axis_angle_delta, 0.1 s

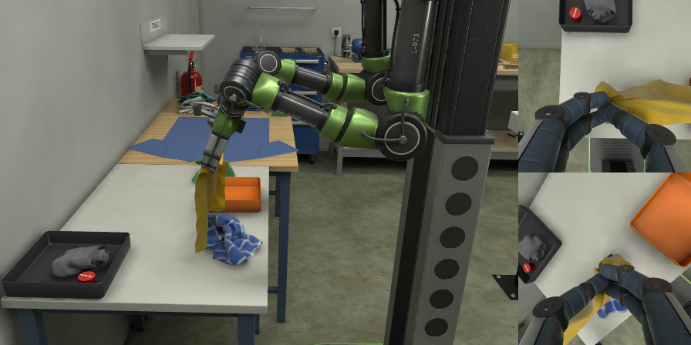R 485 -115 286, 37 0 -93, -66 -71 -26, 0, tips 0 -5 145, 12 4 146, -12 5 147. L 484 106 285, 38 0 -93, -8 -100 -3, 0, tips 0 2 143, 12 -5 146, -12 -3 147. Base. Camera 364 1174 686, 0 -93 -37, -100 -1 1

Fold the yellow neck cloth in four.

right position: -1.6 0.5 -0.1; rotation: 0.53 0.77 -0.36 0.1; gripper: 0.0; thumb: 0.0 1.9 -1.1; index: 0.0 -1.6 -0.8; middle: 0.0 -1.7 -0.9
left position: -1.5 0.5 0.0; rotation: 0.79 0.55 0.27 0.1; thumb: 0.0 -1.6 -0.9; index: 0.0 1.3 -0.7; middle: 0.0 1.6 -0.8
base: 1.0 -0.3 0.0
